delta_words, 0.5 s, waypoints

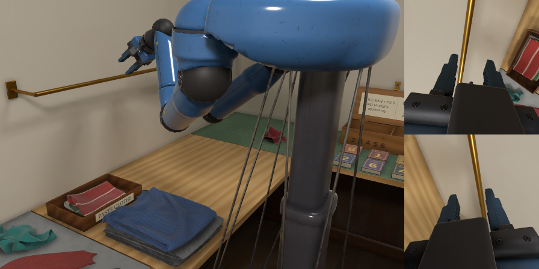R -181 232 1570, -67 61 42, -52 -79 33, 44. L -276 232 1416, -67 61 42, 51 79 -33, 44. Base. Camera 769, 1 33 94, 100 -2 0

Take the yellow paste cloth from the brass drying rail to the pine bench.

R left 2 up 8 away 3 tipaway 0 L left 2 up 8 away 5 tipaway 0 B500500500
